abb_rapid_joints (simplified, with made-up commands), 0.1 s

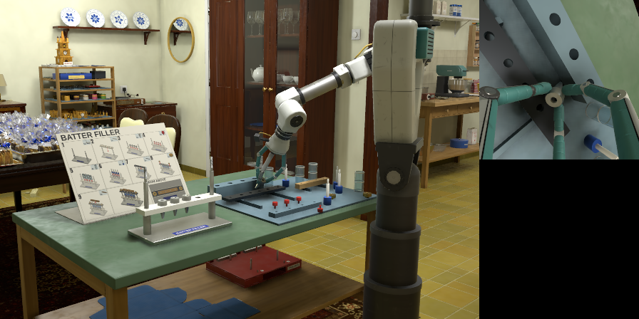R joints 83 72 -109 102 -132 52 -46, 555 -445 65, 48 -21 -85, 3 -97 26, 21, tips 0 -19 199, 9 6 199, -18 11 199. Torso joints 460. Base. Camera -200 1322 507, 42 -89 -19, -90 -43 0
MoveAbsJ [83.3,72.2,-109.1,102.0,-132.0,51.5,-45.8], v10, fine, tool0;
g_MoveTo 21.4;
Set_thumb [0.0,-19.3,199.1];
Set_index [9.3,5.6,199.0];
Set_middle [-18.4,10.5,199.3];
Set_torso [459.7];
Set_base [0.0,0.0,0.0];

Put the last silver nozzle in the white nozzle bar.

MoveAbsJ [83.9,72.7,-108.7,103.1,-132.0,53.1,-45.5], v80, fine, tool0;
g_MoveTo 6.9;
Set_thumb [0.0,-13.1,197.5];
Set_index [3.4,2.3,196.2];
Set_middle [-11.2,5.2,197.2];
Set_base [0.0,-0.2,0.0];
